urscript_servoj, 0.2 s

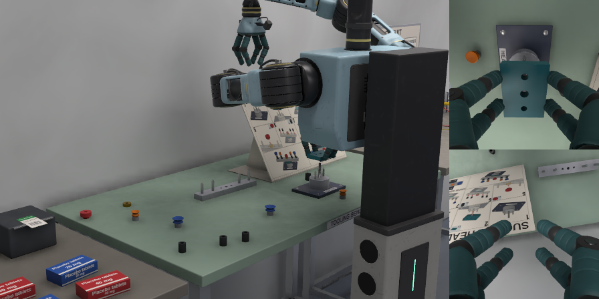R joints 124 7 -104 55 -57 101 138, 523 -39 373, 0 0 -100, 0 100 0, 27, tips 19 -21 131, 19 22 131, -19 22 131, -19 -21 131. L joints 80 -4 -90 104 -100 93 117, 274 -108 116, 0 0 -100, 99 16 0, 45, tips 19 31 130, 19 -30 131, -19 -30 130, -19 31 131. Torso joints 736. Base. Camera -1041 1230 602, 78 -58 -25, -60 -80 0
servoj([2.1584, 0.1153, -1.8216, 0.9624, -0.9955, 1.7682, 2.4009]) # right
rq_move(194) # right
set_thumb([0.019, -0.021, 0.131]) # right
set_index([0.019, 0.022, 0.131]) # right
set_middle([-0.019, 0.022, 0.131]) # right
set_ring([-0.019, -0.021, 0.131]) # right
servoj([1.3931, -0.0681, -1.5721, 1.8166, -1.7401, 1.6274, 2.0445]) # left
rq_move(153) # left
set_thumb([0.019, 0.031, 0.130]) # left
set_index([0.019, -0.030, 0.131]) # left
set_middle([-0.019, -0.030, 0.130]) # left
set_ring([-0.019, 0.031, 0.131]) # left
set_torso([0.736])
set_base([0.000, 0.000, 0.0000])

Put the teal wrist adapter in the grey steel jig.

rq_move(193) # right
servoj([1.3792, -0.0635, -1.5918, 1.8181, -1.7571, 1.6122, 2.0529]) # left
rq_move(186) # left
set_thumb([0.019, 0.021, 0.129]) # left
set_index([0.019, -0.013, 0.127]) # left
set_middle([-0.019, -0.012, 0.126]) # left
set_ring([-0.019, 0.012, 0.126]) # left
set_base([0.000, 0.000, -0.0001])
